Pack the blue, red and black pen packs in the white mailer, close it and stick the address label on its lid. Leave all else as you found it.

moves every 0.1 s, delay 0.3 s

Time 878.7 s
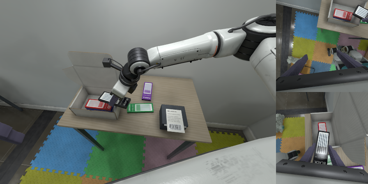C550 R468605327456589512532503595056e572529318 L408572267500600500597500524128e373503200 E486550

R474503514502495501500
R488506508
R497504504
R500502502
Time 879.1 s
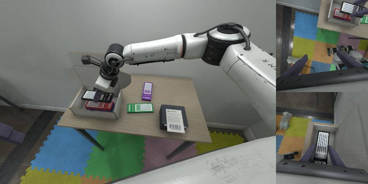C550 R447606333451587505513501599056e554534318 L408572267500600500597500524128e373503200 E486550

R501500501500500500500
hold
R501501500
R501506500
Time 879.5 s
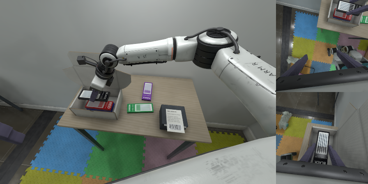C550 R444607335451587506511500599056e550536318 L408572267500600500597500524128e373503200 E486550

R501512500
R500523500500500501500
R500531500
R501532500
